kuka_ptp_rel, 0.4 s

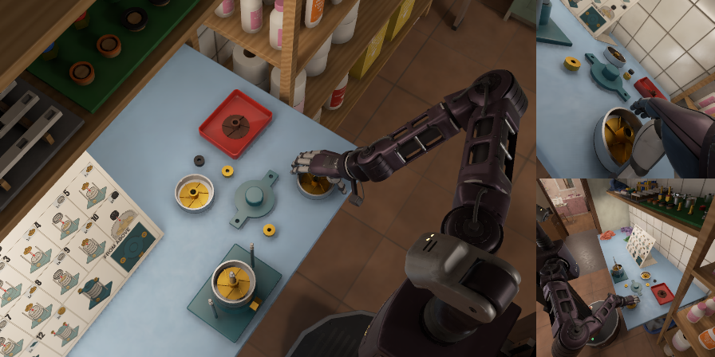R joints 79 77 -123 126 8 -38 82, 391 -255 20, 7 2 -100, 97 22 7, 81, tips 13 -24 96, 18 102 96, 3 103 97, -11 103 94, -24 99 77. Torso joints 686. Base. Camera 160 277 1305, 24 -33 -91, -81 -59 1

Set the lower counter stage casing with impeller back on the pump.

PTP_REL {A1 -0.60, A2 -0.26, A3 0.09, A4 -0.36, A5 -0.80, A6 0.13, A7 0.67}
SET_thumb({thumb_x -0.2, thumb_y 2.7, thumb_z 2.6})
SET_index({index_x 0.0, index_y -4.0, index_z 3.0})
SET_middle({middle_x 0.0, middle_y -5.0, middle_z 3.0})
SET_ring({ring_x 0.0, ring_y -5.0, ring_z 3.0})
SET_little({little_x 0.1, little_y -6.2, little_z 4.6})
